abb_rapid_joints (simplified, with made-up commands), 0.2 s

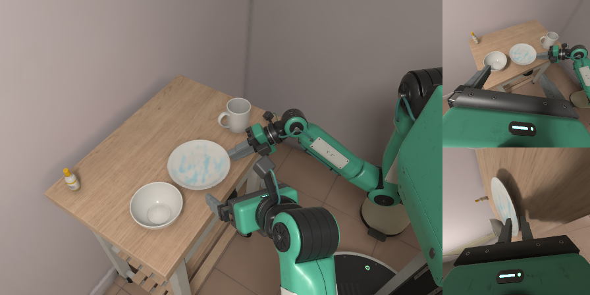R joints -9 0 22 131 -148 69 63, 511 -329 912, 85 17 -50, -49 -10 -86, 19. L joints 64 28 -48 125 -116 75 12, 521 -24 1178, 39 -71 -58, -91 -40 -13, 110. Torso joints 673. Camera 561 339 1743, -1 -64 -77, -100 1 0
T_ROB_R: MoveAbsJ [-8.6,-0.3,21.6,131.1,-148.4,69.2,62.6], v10, fine, tool0;
T_ROB_R: g_MoveTo 19.4;
T_ROB_L: MoveAbsJ [63.8,27.9,-48.4,125.0,-116.3,75.3,12.4], v10, fine, tool0;
T_ROB_L: g_MoveTo 110.0;
Set_torso [672.7];

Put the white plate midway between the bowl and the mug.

T_ROB_R: MoveAbsJ [-7.8,1.0,23.1,136.3,-147.7,75.1,65.8], v200, fine, tool0;
T_ROB_R: g_MoveTo 59.4;
T_ROB_L: MoveAbsJ [63.8,27.9,-48.4,124.9,-116.3,75.3,12.3], v10, fine, tool0;
